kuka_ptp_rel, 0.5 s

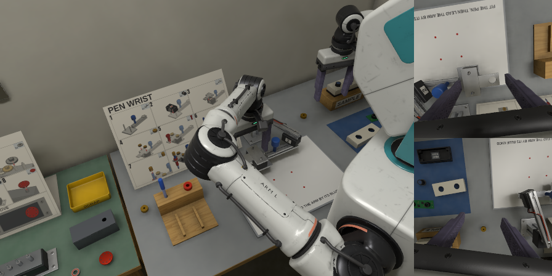R joints 128 67 -110 113 -71 98 -102, 387 -323 200, 0 0 -100, 54 84 0, 85. L joints 112 8 -111 83 114 -76 49, 464 0 118, 0 0 -100, 33 94 0, 102. Torso joints 306. Base. Camera 32 523 888, 54 -44 -71, -69 -72 -8

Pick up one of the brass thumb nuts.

R: PTP_REL {A1 -12.29, A2 -4.87, A3 -3.30, A4 -13.76, A5 -7.69, A6 -10.72, A7 -19.82}
R: GRIP(48.7)
L: PTP_REL {A1 7.69, A2 16.67, A3 0.34, A4 15.41, A5 1.41, A6 -3.51, A7 -1.44}
